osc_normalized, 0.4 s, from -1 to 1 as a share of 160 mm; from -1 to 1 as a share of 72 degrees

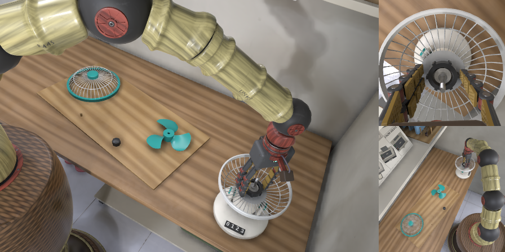R 256 -675 166, 0 1 -100, 50 -87 -1, 66. Camera -257 -541 866, 68 11 -72, 28 -95 12

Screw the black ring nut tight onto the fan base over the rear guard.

[0.003, -0.005, -0.002, 0.003, -0.001, 0.329, 0.31]
